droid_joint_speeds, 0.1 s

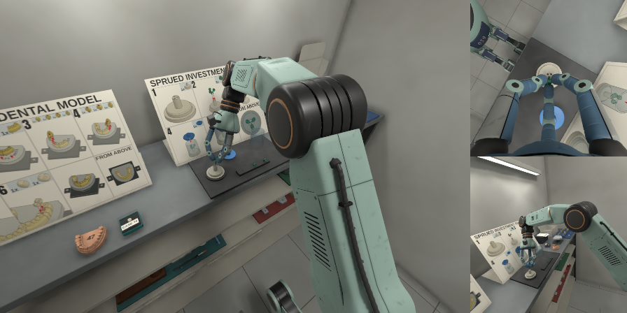R joints 15 22 69 26 98 -17, 486 -22 69, -26 46 -85, 96 6 -26, 8, tips 0 -11 147, 11 7 147, -9 6 146. Torso joints 70. Base. Camera 79 165 462, 64 -40 -66, -53 -85 0

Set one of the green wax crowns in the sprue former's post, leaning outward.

[0.00, 0.00, 0.02, 0.00, -0.02, -0.01, 0.97, 0.000, 0.000, 0.000, 0.000, 0.000, 0.000, 0.000, 0.000, 0.000, 0.000, 0.000, 0.000, 0.00]
